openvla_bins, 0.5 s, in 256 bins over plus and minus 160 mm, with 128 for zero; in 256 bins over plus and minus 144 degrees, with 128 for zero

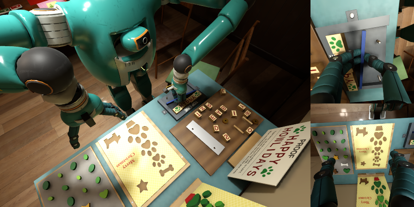R -163 73 431, 3 53 85, 78 -55 32, 126, tips 0 -75 146, 12 74 147, -12 74 147. L 110 -25 758, 2 53 85, -46 -75 48, 4, tips 0 11 145, 12 -9 146, -12 -9 146. Base. Camera 664, -3 -53 -85

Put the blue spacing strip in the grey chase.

128 128 128 128 128 128 255 128 128 128 128 128 128 128 128 128 128 128 128 128 128 128 22 128 138 131 128 120 130 128 120 130 128 128 128
